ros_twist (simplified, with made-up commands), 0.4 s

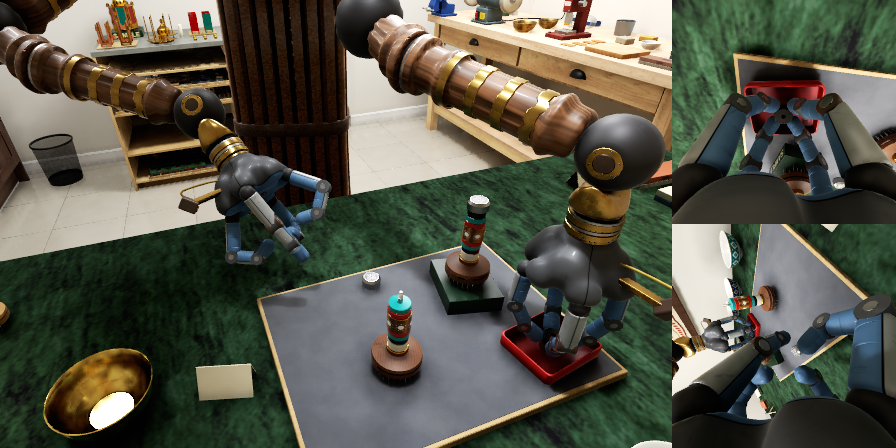R 721 107 123, 53 59 -62, -80 11 -58, 15, tips 0 0 178, 35 0 132, 0 34 132, -34 0 132. L 823 477 46, 0 0 -100, 96 -29 0, 23, tips 0 20 179, 22 0 178, 0 -22 179, -21 0 178. Base. Camera 1256 190 527, -83 -4 -55, -2 100 -3

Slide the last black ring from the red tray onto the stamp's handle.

right_twist: {linear: {x: 0.000, y: 0.000, z: 0.000}, angular: {x: 0.00, y: 0.00, z: 0.00}}
right_gripper: {position: 0.014}
right_thumb: {thumb_x: 0.000, thumb_y: 0.000, thumb_z: 0.000}
right_index: {index_x: 0.000, index_y: 0.000, index_z: 0.000}
right_middle: {middle_x: 0.000, middle_y: 0.000, middle_z: 0.000}
right_ring: {ring_x: 0.000, ring_y: 0.000, ring_z: 0.000}
left_twist: {linear: {x: -0.001, y: -0.002, z: 0.084}, angular: {x: 0.00, y: 0.00, z: 0.00}}
left_gripper: {position: 0.008}
left_thumb: {thumb_x: 0.000, thumb_y: 0.000, thumb_z: 0.000}
left_index: {index_x: 0.000, index_y: 0.000, index_z: 0.000}
left_middle: {middle_x: 0.000, middle_y: 0.000, middle_z: 0.000}
left_ring: {ring_x: 0.000, ring_y: 0.000, ring_z: 0.000}
cmd_vel: {linear: {x: 0.000, y: 0.000}, angular: {z: 0.000}}
